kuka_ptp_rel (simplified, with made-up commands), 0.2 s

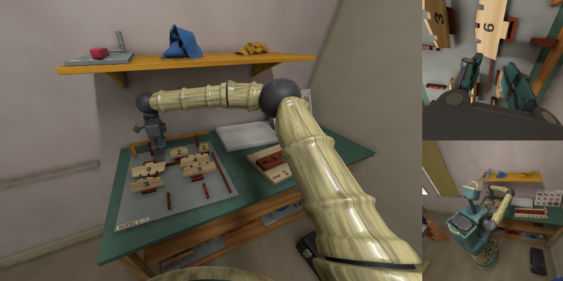R joints 110 1 78 84 -69 -81 -21, 682 268 1047, 0 0 -100, 98 19 0, 50. Torso joints 620. Base. Head 1 36. Camera 138 2 1485, 81 2 -58, 2 -100 0

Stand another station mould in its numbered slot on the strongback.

PTP_REL {A1 -1.36, A2 -3.35, A3 -0.19, A4 -0.86, A5 -1.00, A6 1.05, A7 -1.02}
GRIP(82.5)
